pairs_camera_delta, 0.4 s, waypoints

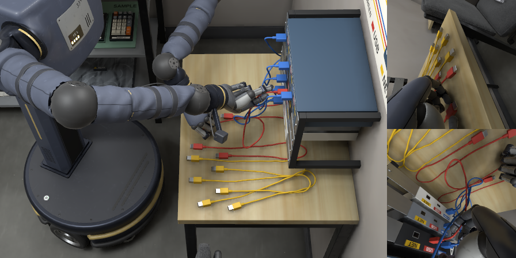R 184 -92 1490, 93 -34 15, -5 29 96, 27, tips 15 18 125, 15 77 125, 6 44 77, -10 40 66, -22 39 59. L 40 -7 1673, 49 35 79, -29 -80 53, 12, tips 17 -28 106, 17 -66 108, 7 -44 74, -10 -40 66, -21 -40 59. Camera 1394, -3 -55 -84

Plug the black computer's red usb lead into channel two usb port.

R: position x=-52 y=+4 z=-4 rotation rx=-2.6 ry=+2.3 rz=-9.1 grip=-8 thumb thumb_x=+0 thumb_y=+5 thumb_z=+0 index index_x=+0 index_y=-11 index_z=+0 middle middle_x=+1 middle_y=+0 middle_z=-2 ring ring_x=+0 ring_y=-1 ring_z=+0 little little_x=+1 little_y=+0 little_z=+0 | L: position x=+0 y=+0 z=+1 rotation rx=+0.0 ry=+0.4 rz=+0.5 grip=-6 thumb thumb_x=+1 thumb_y=-3 thumb_z=+0 index index_x=+1 index_y=+6 index_z=+0 middle middle_x=+0 middle_y=+0 middle_z=+0 ring ring_x=+0 ring_y=+0 ring_z=+0 little little_x=+0 little_y=+0 little_z=+0
